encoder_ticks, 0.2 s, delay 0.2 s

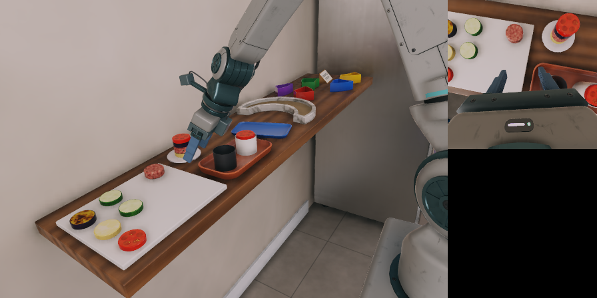R joints 34 23 20 117 23 16 130, 588 -107 89, 49 10 -86, 20 -98 0, 68. Torso joints 533. Camera 115 419 414, 54 -73 -43, -83 -56 -10
2435,2314,2278,3375,2315,2225,3527,68,533

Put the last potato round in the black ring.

2324,2333,2300,3368,2297,2219,3529,68,532
